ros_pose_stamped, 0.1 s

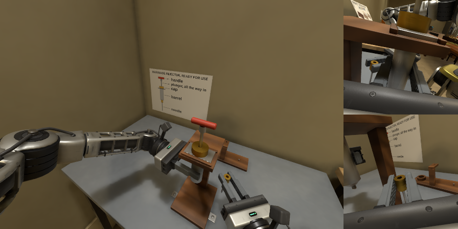R 395 -171 138, 98 20 9, 19 -98 5, 19. L 383 -80 190, -60 -80 0, -80 60 0, 34. Base. Camera 131 -1 506, 88 -1 -48, -1 -100 0
right_pose: {position: {x: 0.3953, y: -0.1710, z: 0.1385}, orientation: {x: -0.671, y: -0.083, z: -0.735, w: 0.056}}
right_gripper: {position: 0.0193}
left_pose: {position: {x: 0.3834, y: -0.0800, z: 0.1902}, orientation: {x: 0.316, y: -0.632, z: 0.314, w: 0.634}}
left_gripper: {position: 0.0337}
base: {forward: 0.0000, left: 0.0000, turn_left: 0.000}

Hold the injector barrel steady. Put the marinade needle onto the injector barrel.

right_pose: {position: {x: 0.3695, y: -0.1312, z: 0.1231}, orientation: {x: -0.694, y: -0.057, z: -0.716, w: 0.045}}
right_gripper: {position: 0.0133}
left_gripper: {position: 0.0277}
base: {forward: -0.0002, left: -0.0001, turn_left: 0.000}
